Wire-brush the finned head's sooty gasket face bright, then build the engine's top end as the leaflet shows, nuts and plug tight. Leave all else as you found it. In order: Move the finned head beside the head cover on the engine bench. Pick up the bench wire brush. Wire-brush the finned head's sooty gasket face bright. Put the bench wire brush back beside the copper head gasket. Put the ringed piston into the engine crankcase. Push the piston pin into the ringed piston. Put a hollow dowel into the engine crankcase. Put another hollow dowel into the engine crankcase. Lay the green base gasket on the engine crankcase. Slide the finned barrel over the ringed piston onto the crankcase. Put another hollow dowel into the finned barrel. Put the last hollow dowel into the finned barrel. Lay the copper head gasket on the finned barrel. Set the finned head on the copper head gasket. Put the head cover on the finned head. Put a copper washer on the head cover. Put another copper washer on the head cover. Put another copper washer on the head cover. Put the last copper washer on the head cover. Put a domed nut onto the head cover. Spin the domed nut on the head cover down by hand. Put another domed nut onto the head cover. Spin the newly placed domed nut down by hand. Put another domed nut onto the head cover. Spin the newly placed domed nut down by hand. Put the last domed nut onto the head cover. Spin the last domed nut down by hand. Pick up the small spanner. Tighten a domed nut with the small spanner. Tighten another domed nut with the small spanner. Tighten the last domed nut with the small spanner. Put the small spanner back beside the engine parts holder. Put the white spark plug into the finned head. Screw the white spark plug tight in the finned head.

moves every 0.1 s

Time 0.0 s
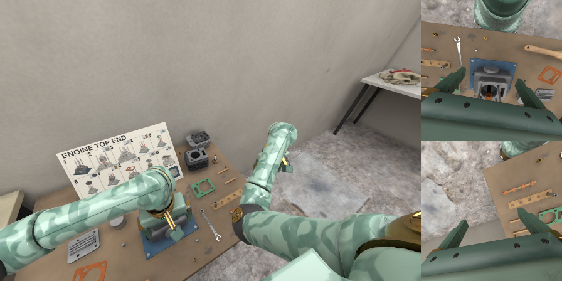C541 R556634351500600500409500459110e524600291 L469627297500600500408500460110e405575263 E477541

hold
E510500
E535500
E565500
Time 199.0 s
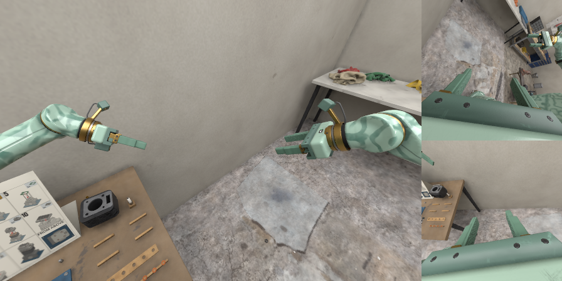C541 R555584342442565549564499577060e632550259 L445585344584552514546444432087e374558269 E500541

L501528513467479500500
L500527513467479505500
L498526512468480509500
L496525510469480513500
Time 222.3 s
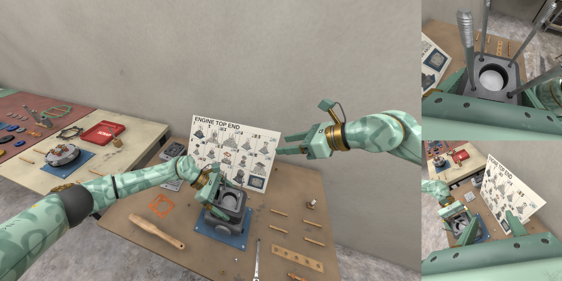C541 R555584342442565549564499577060e632550259 L519632318577557472466500406104e419582291 E500541

hold
hold
hold
L499497499
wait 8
L500499499500500500510
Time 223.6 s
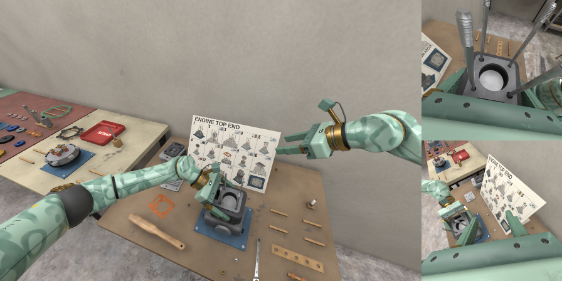C541 R555584342442565549564499577060e632550259 L519632318577557472466500406104e419582291 E500541

L499499499
L498501498
hold
hold
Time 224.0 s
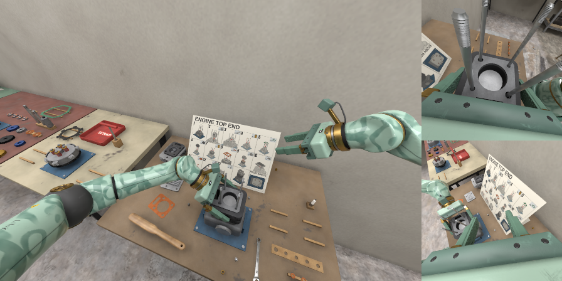C541 R555584342442565549564499577060e632550259 L519632318577557472466500406110e419582292 E500541

hold
L498497500
L496489501
L493481503
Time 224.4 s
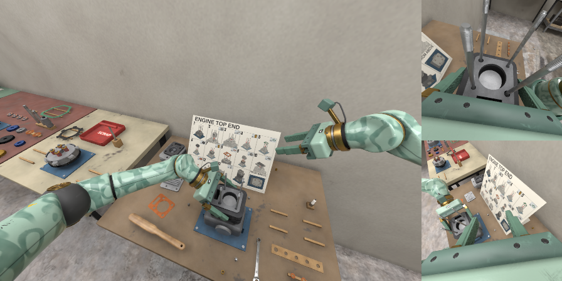C541 R555584342442565549564499577060e632550259 L517629318577557472466500406110e418581292 E500541

L490474503
L482472505500498499495
L470475510500493496500
L459483506501488494460
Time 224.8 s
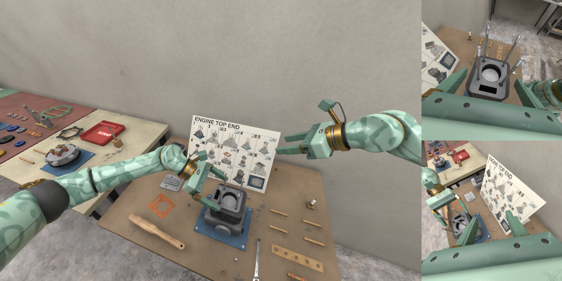C541 R555584342442565549564499577060e632550259 L508619322581555478473501404091e409576291 E500541

L453490490502487493460
L458495469502492496460
L475498449502502503463
L492503436503512509500
